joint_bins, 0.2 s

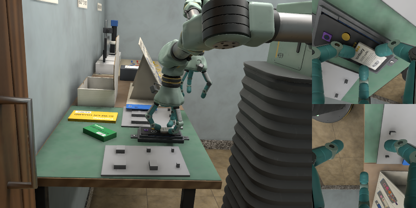R joints 110 42 -122 135 -115 79 -83, 357 -188 967, 0 0 -100, 87 -50 0, 76, tips 0 -46 146, 40 23 147, -39 23 147. L joints 93 12 -113 95 -114 80 -59, 476 15 890, 2 1 -100, -50 -87 -2, 36, tips 0 28 133, 21 -12 132, -22 -13 133. Torso joints 408. Base. Camera 599 846 1235, -10 -95 -29, -99 8 7

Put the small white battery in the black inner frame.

128 128 128 128 128 128 128 136 128 128 128 128 128 128 128 128 128 127 128 128 127 128 127 128 38 128 128 128 128 128 128 128 128 128 128 128 128 128
